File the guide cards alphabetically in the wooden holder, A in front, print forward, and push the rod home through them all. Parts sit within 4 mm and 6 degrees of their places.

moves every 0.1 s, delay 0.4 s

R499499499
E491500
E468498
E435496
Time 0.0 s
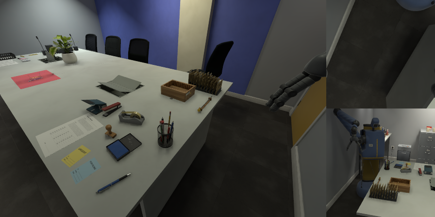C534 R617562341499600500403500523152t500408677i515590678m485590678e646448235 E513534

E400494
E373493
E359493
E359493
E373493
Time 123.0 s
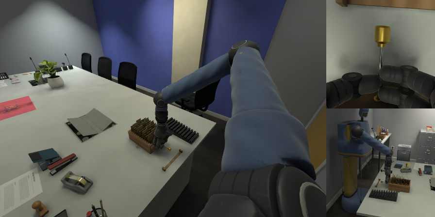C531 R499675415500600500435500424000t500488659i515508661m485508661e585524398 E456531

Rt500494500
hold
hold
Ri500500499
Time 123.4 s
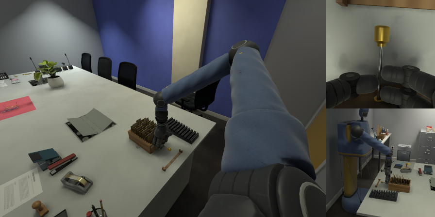C531 R499675415501600500435500424006t500484659i515512661m485512661e585524398 E456531

hold
hold
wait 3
R500496499
R500493499
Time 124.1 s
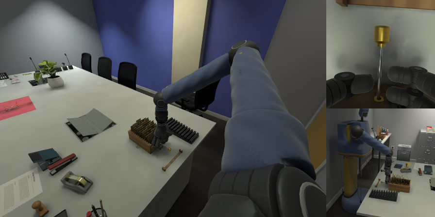C531 R499675415501600500435500424016t500480659i515518660m485519661e585524398 E456531

R500489498
R503487497
R508485494
R517487490501498501500
R526492486503495502500
R530497483504493504500
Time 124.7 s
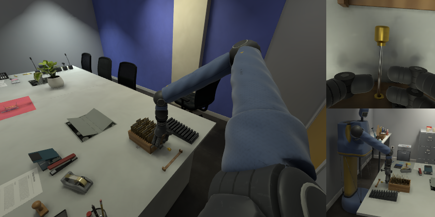C531 R499672415500600500435500424016t500480659i515518660m485519661e587523397 E456531

R529498483504493504500e560537476
R527499484504493503500
R521499487504494502500
R516500490503496502500
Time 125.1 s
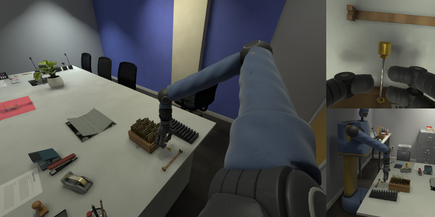C531 R508668411498600503439501421016t500480659i515518660m485519661e605528391 E456531

R514500491502496501500
R513500491502496501500
R512506492503496502500e530563474
R510519493504494503500e527564471
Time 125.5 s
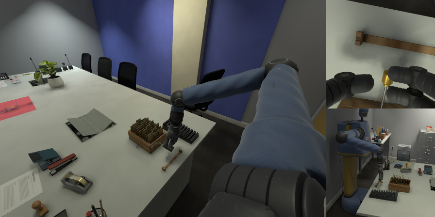C531 R517668405492599508446502416016t500480659i515518660m485519661e625547381 E456531

R507525496504494503500e518547476
R498519502504495502500e507519490
R495509505e501499500
R496502503
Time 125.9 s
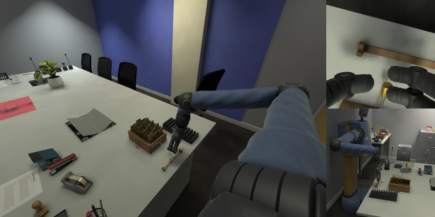C531 R522670403488599510452503413016t500480659i515518660m485519661e637571371 E456531

hold
hold
R496500501500500501500
R493500504501500501500
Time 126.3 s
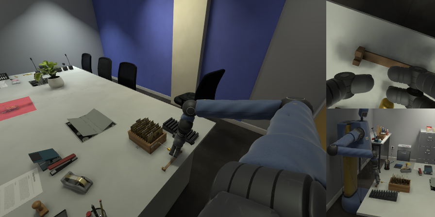C531 R522678404485598513457506410016t500480659i515518660m485519661e637573370 E456531

R491498506501500501500
R490497506
R488496508
R486496510
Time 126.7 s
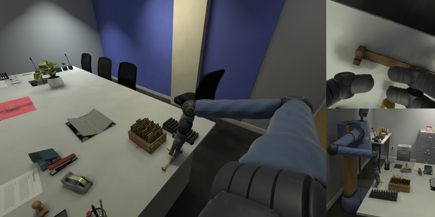C531 R520678404484598513457505410016t500480659i515518660m485519661e636570372 E456531

R484497511
R483497512
R486498509
R489498507
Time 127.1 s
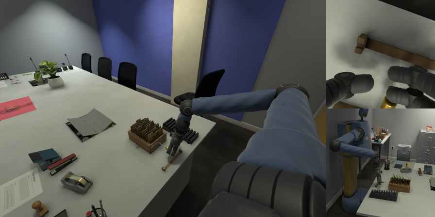C531 R516678408484598514457506410016t500480659i515518660m485519661e628554379 E456531

R494498503
hold
hold
hold
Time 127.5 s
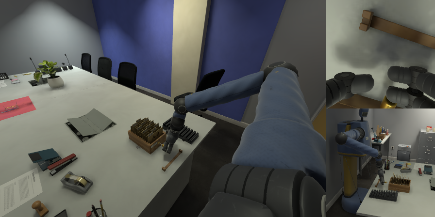C531 R511678412484598514457506410016t500480659i515518660m485519661e619542385 E456531

R500499499
R498499500
R497499502
R496498503
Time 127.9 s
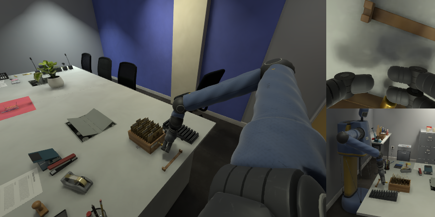C531 R509678413483598514457506410016t500480659i515518660m485519661e617540386 E456531

R496498504
R496498504
R496498503
R495498502
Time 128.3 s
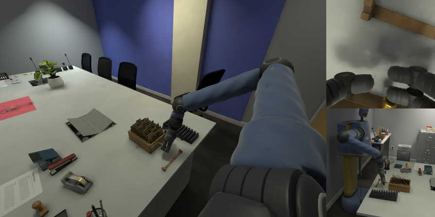C531 R509678414483598514457506410016t500480659i515518660m485519661e615539387 E456531

R495498502m500500499
R496498502
R497498501
R498498501
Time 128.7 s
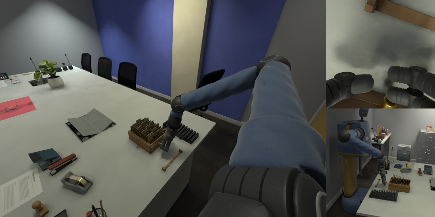C531 R507678416483598514457506410016t500480659i515518660m485519661e612536388 E456531

R498499501
hold
R498498500
Rm500500501
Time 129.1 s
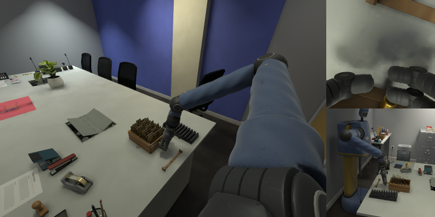C531 R505678417483598514457506410016t500480659i515518660m485519660e610535389 E456531

R499498500
hold
Rt500497499i500504500m500503501
R503498496t500492500i500508500m500509501
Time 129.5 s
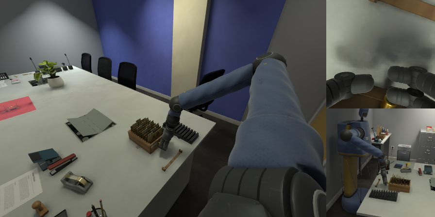C531 R505678417483598514457506410016t500480659i515518660m485519659e609535390 E456531

R508498492m500510501
R515495486t500495500
R520490483m500502499
R519483483i500501500m500499499e543544475
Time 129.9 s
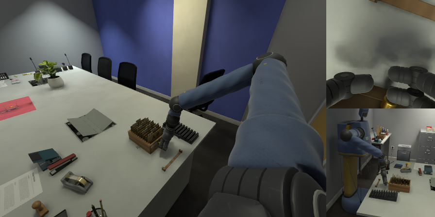C531 R505678417483598514457506410019t500478659i515520660m485520660e609535390 E456531

R515477485e539554475
R512472488e530553478
R511467489e522545481
R510459490e516534484
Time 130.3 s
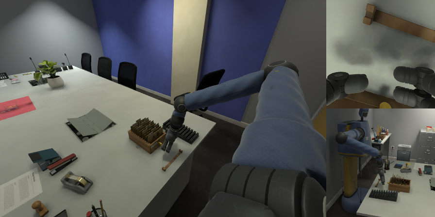C531 R512675412483598514457505410032t500472659i515526660m485528660e620542384 E456531

R510457490e511522488
R508463492e507507493
R505475495
R502487497
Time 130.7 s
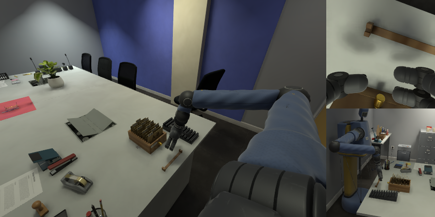C531 R517661407482597514457505410032t500472659i515526660m485527660e636568372 E456531

hold
hold
hold
hold
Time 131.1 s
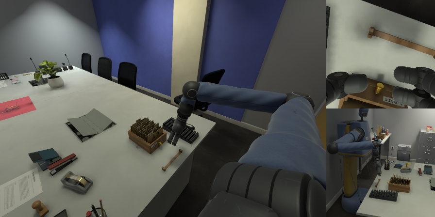C531 R519650405483597514457506410032t500472659i515526660m485527660e637570371 E456531

hold
hold
hold
hold
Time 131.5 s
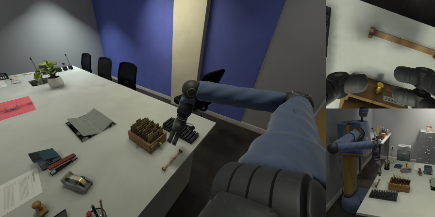C531 R519650405483598514457506410032t500472659i515526660m485527660e637569371 E456531

hold
hold
hold
hold
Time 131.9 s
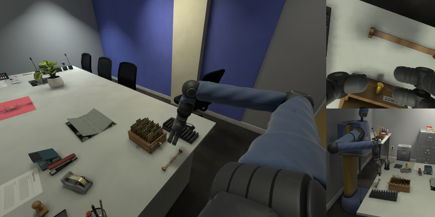C531 R519650405483598514457506410032t500472659i515526660m485527660e637569371 E456531

hold
hold
hold
hold
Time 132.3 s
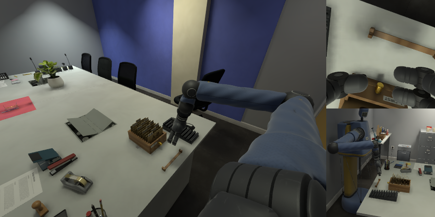C531 R519650405483598514457506410032t500472659i515526660m485527660e637569371 E456531

done
